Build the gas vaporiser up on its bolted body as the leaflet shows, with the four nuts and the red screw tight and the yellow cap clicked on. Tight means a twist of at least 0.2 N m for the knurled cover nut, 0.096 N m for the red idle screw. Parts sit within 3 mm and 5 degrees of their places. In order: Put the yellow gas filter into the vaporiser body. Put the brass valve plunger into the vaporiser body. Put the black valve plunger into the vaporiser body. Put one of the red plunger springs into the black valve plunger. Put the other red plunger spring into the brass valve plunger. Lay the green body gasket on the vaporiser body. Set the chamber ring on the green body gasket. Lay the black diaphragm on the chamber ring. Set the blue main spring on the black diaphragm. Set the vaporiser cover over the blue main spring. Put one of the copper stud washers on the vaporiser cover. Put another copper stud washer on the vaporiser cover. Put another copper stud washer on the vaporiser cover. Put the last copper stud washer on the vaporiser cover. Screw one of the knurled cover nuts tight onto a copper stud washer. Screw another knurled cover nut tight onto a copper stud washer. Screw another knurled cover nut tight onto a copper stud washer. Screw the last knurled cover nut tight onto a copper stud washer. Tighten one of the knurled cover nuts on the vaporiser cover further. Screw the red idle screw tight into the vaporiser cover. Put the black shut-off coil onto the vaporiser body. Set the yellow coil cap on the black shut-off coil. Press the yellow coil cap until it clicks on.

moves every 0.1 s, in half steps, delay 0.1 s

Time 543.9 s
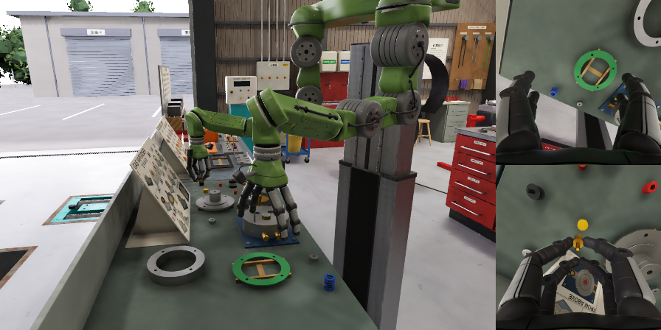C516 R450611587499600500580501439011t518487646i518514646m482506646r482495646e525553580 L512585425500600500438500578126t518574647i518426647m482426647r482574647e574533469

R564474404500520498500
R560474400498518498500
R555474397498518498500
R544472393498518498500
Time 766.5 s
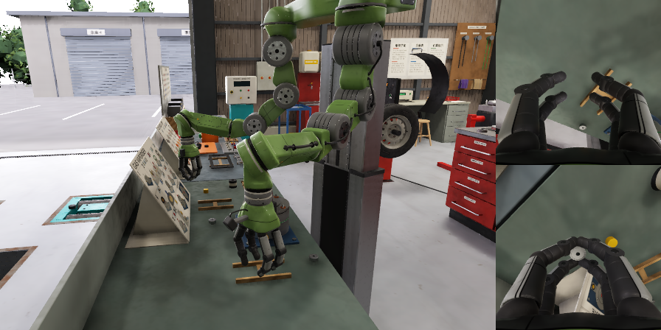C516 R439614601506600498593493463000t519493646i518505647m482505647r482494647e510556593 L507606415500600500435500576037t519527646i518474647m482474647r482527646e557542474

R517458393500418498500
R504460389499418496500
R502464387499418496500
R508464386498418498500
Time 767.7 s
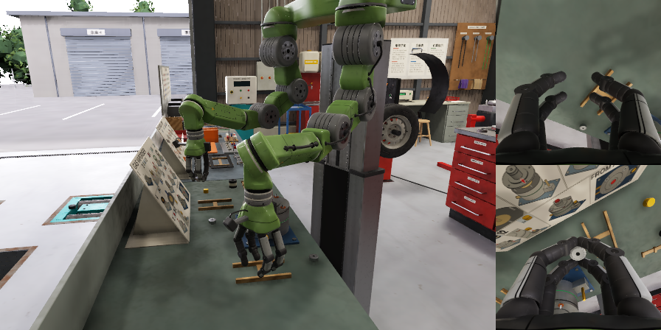C516 R458594537501600508521492597000t519493646i518505647m482505647r482494647e517545578 L507606415501600500435500576037t519527646i518474647m482474647r482527646e557542474

R615478473500418498500
R617478481500420498500
R616478479500420498500e541496541
R610476470500420498500e527502531
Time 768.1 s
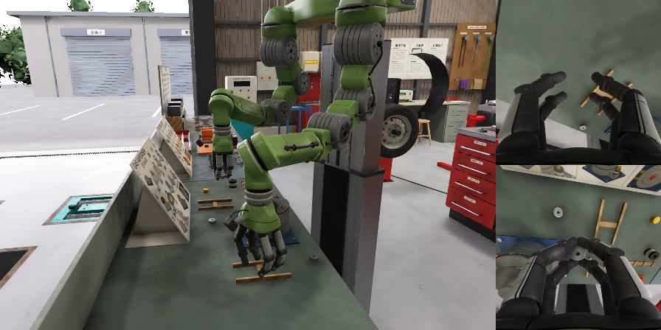C516 R484589530496600507458492590000t519493646i518505647m482505647r482494647e530542587 L507606415500600500435500576037t519527646i518474647m482474647r482527646e557542474

R606474459500418498500e511502516
R602470451500418498500e502492502
R602468447500420498500e498492490
R602466449500420498500e496486482
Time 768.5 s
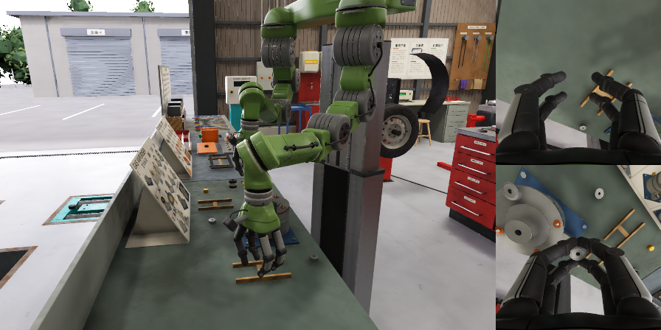C516 R503584521492600505419491558000t519493646i518505647m482505647r482494647e532542589 L507606415500600500435500576037t519527646i518474647m482474647r482527646e557542474

R604474461500420498500
R599492476500420498500
R569538490499420496500
R535578499499424496500
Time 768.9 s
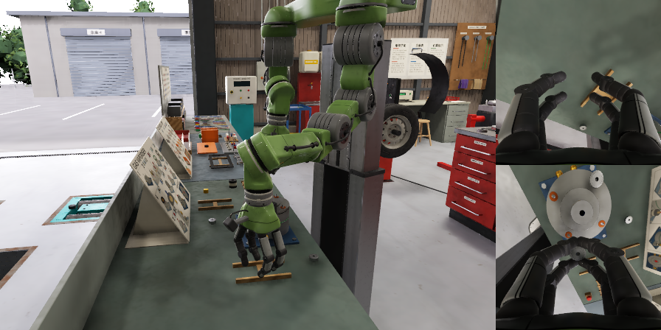C516 R523581514491600500401491505000t519493646i518505647m482505647r482494647e532539587 L507606415500600500435500576037t519527646i518474647m482474647r482527646e557542474

R511588502500442498500
R502568502500464498500
R500536502498482498500
hold
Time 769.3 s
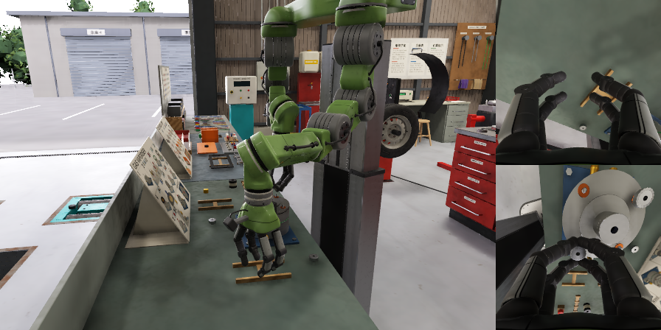C516 R525596513493600498405492469000t519493646i518505647m482505647r482494647e532546590 L507606415500600500435500576037t519527646i518474647m482474647r482527646e557542474

R500500502
hold
hold
hold
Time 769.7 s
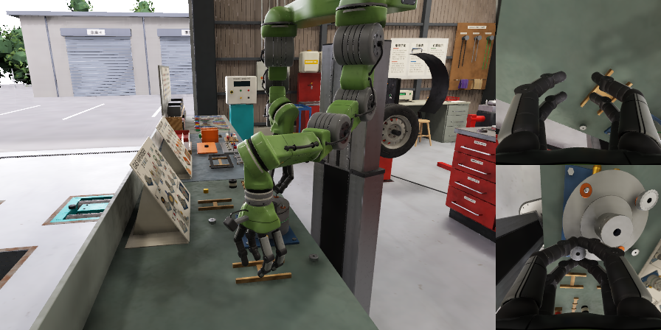C516 R525597513493600497406492468000t519493646i518505647m482505647r482494647e532547591 L507606415500600500435500576037t519527646i518474647m482474647r482527646e557542474

R501500504
R499500504
hold
R501500504
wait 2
R500502502
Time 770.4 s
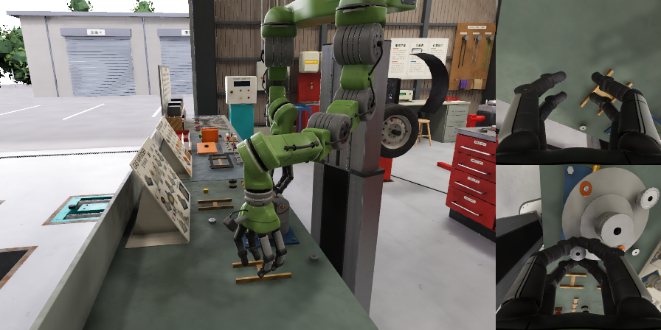C516 R525597514493600497406492468000t519493646i518505647m482505647r482494647e532547592 L507606415500600500435500576037t519527646i518474647m482474647r482527646e557542474

R498506502
R499508504
R500508502
R500508502
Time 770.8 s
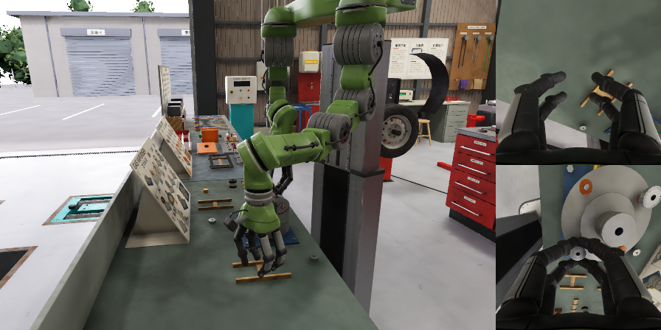C516 R525599514493600497405492468000t519493646i518505647m482505647r482494647e532547592 L507606415500600500435500576037t519527646i518474647m482474647r482527646e557542474

R500510502
R500508502
R502504502
Rt500506498i500491496m500491496r500510496
